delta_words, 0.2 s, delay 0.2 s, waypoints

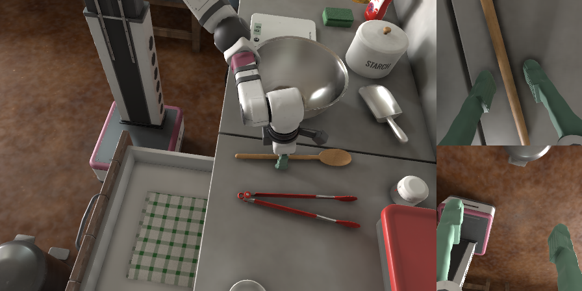R -616 708 351, 0 100 0, -99 0 13, 100. L 192 684 400, 18 98 5, 2 5 -100, 35. Camera 1572, 4 85 53, 100 -5 0

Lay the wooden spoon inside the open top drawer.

R right 0 L down 3 away 1 tipaway 1 cw 1 close 35
